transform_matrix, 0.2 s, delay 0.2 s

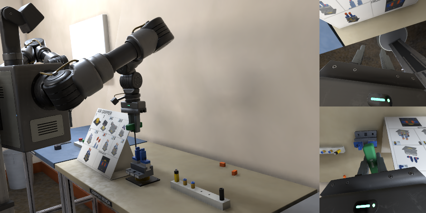R 467 -153 217, 0 0 -100, 7 100 0, 21. L 370 183 227, 0 0 -100, -71 -70 0, 44. Base. Camera -523 -1140 500, 76 64 -14, 64 -77 -7
right matrix: -0.998 0.068 0.001 0.467 0.068 0.998 -0.001 -0.153 -0.001 -0.001 -1.000 0.217; gripper: 0.021
left matrix: 0.705 -0.710 -0.003 0.370 -0.710 -0.705 0.000 0.183 -0.002 0.002 -1.000 0.227; gripper: 0.044
base: 0.000 0.000 0.000

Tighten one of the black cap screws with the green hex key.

right matrix: -0.587 -0.810 0.004 0.467 -0.810 0.587 0.001 -0.149 -0.003 -0.002 -1.000 0.216; gripper: 0.000
